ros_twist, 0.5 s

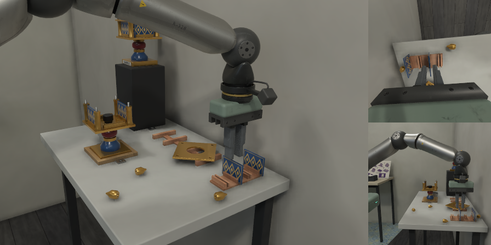R 688 -124 72, 0 0 -100, -100 1 0, 16. Base. Camera 230 -583 357, 55 77 -32, 82 -57 1

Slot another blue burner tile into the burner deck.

twist: {linear: {x: 0.000, y: 0.001, z: -0.031}, angular: {x: 0.00, y: 0.01, z: 0.00}}
gripper: {position: 0.016}
cmd_vel: {linear: {x: 0.000, y: 0.000}, angular: {z: 0.000}}
